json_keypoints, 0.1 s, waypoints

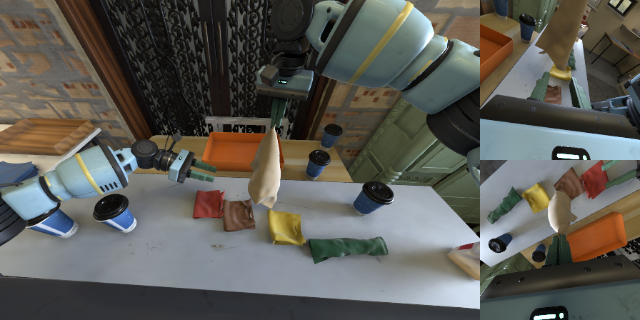R 533 -71 405, 0 1 -100, 28 96 1, 2. L 497 116 224, -3 -94 -34, -97 -5 22, 40. Base. Head 3 45. Camera 161 4 630, 71 4 -71, 5 -100 0
{"right": {"points": [533.5, -71.6, 524.6, 530.0, -81.3, 404.5, 536.1, -60.4, 404.6]}, "left": {"points": [500.8, 229.0, 264.5, 467.9, 114.9, 230.0, 526.1, 117.6, 217.0]}, "base": [0.0, 0.0, 0.000], "head": [0.054, 0.786]}

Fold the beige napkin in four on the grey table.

{"right": {"points": [531.5, -70.5, 524.8, 530.8, -82.1, 404.8, 532.1, -57.5, 404.9]}, "left": {"points": [501.6, 225.9, 259.9, 466.8, 111.9, 227.2, 524.1, 114.6, 210.8]}, "base": [-0.3, 0.0, 0.001], "head": [0.059, 0.786]}
